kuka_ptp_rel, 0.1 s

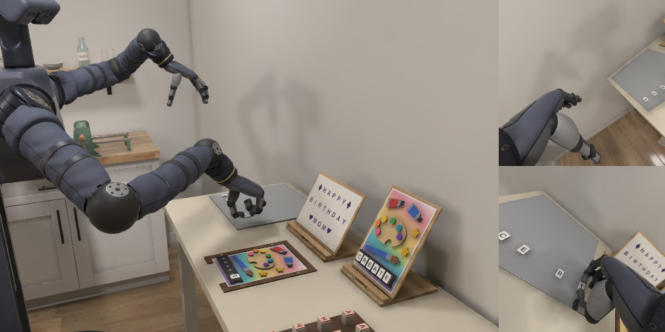R joints 47 51 -55 107 39 -70 47, 566 -236 19, 0 0 -100, 100 6 0, 5, tips 18 32 106, 18 61 108, 7 43 69, -9 40 61, -21 40 56. L joints 98 49 -71 120 72 -96 67, 498 168 280, 0 0 -100, -100 0 0, 96, tips 15 12 123, 21 -106 124, 4 -106 125, -13 -107 122, -28 -104 102. Torso joints 634. Camera 254 -1282 495, 28 91 -29, 95 -30 -4

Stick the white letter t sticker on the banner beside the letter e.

R: PTP_REL {A1 -1.22, A2 3.28, A3 1.12, A4 1.60, A5 1.32, A6 1.55, A7 -0.05}
R: GRIP(0.0)
R: SET_middle({middle_x 0.0, middle_y 0.0, middle_z -1.1})
R: SET_ring({ring_x 0.0, ring_y 0.0, ring_z -1.6})
R: SET_little({little_x -0.5, little_y -0.6, little_z -1.1})
